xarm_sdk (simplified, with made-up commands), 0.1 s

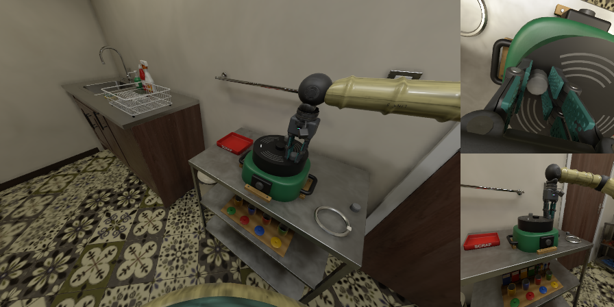R 629 -163 180, 0 0 -100, 52 86 0, 26. Camera 137 11 529, 79 11 -60, 14 -99 0
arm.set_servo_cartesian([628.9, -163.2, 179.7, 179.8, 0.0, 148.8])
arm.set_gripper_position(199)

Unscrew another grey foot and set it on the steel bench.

arm.set_servo_cartesian([628.6, -162.8, 180.1, 180.3, 0.0, 175.1])
arm.set_gripper_position(0)
